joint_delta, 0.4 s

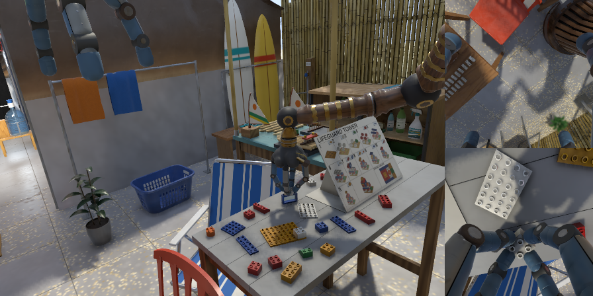R joints 58 48 -100 91 47 -83 13, 631 -263 78, 1 0 -100, 89 46 1, 25, tips 0 -20 178, 23 0 179, 0 24 179, -21 0 179. L joints -27 107 70 135 -116 -92 -21, 368 478 633, 0 0 -100, 0 -100 0, 195, tips 0 110 179, 110 0 179, 0 -110 179, -110 0 179. Torso joints 585. Base. Camera -65 571 642, 75 -57 -33, -63 -77 -10

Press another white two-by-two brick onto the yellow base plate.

R485507408583488510363485t500522486i468500478m501467478r532501478 L500500501500501500500500 B500500500
